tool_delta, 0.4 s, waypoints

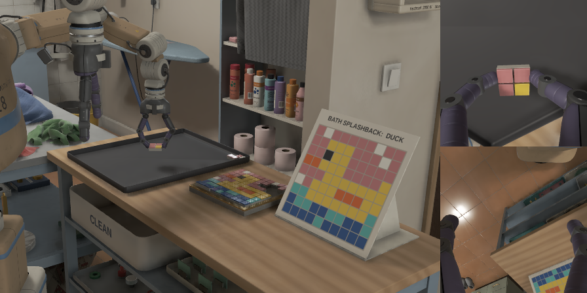R -234 330 1128, 0 100 0, -4 0 100, 126, tips 0 -74 146, 0 74 147. L -191 616 1872, 0 100 0, 100 0 1, 34, tips 0 26 146, 0 -25 146. Base. Camera 688, 0 32 95, 100 -1 0

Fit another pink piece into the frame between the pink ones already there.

R500500500i500500500 L507515495500501513485t500491498i500513497 B500500500
